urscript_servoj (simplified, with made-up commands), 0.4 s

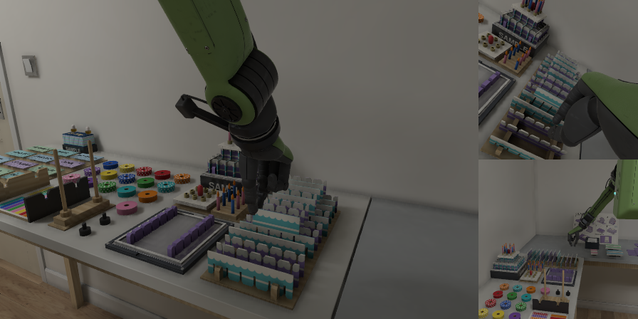R joints -53 81 80 9 89, 303 -564 142, 0 8 -100, 99 -12 -1, 0, tips 15 36 124, 16 57 125, 6 44 74, -10 40 66. Torso joints 932. Base. Camera -161 -729 367, 88 37 -29, 39 -92 0
servoj([-0.9277, 1.4060, 1.3964, 0.1657, 1.5522])
rq_move(255)
set_thumb([0.015, 0.036, 0.124])
set_index([0.016, 0.057, 0.125])
set_middle([0.006, 0.044, 0.074])
set_ring([-0.010, 0.040, 0.066])
set_torso([0.932])
set_base([0.000, 0.000, 0.0000])

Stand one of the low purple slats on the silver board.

servoj([-0.9256, 1.4044, 1.3968, 0.1640, 1.5508])
set_thumb([0.015, 0.036, 0.125])
set_index([0.016, 0.057, 0.126])
set_middle([0.007, 0.044, 0.074])
set_torso([0.884])
set_base([0.000, 0.000, 0.0001])
